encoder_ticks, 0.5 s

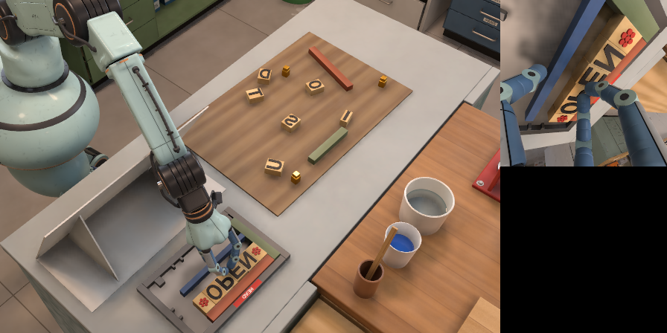R joints 101 57 74 21 28 -24, -154 -715 48, -3 -41 -91, -2 -91 41, 36, tips 0 -58 147, 9 5 147, -9 5 146. Torso joints 279. Base. Camera -576 -1094 1116, 49 37 -79, 61 -79 1
3196,2696,2887,2284,2361,1771,36,0,-58,147,9,5,147,-9,5,146,279,0,0,2048

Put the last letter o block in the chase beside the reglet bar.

3193,2744,2784,2250,2410,1812,36,0,-59,147,9,5,147,-8,5,147,279,0,0,2048
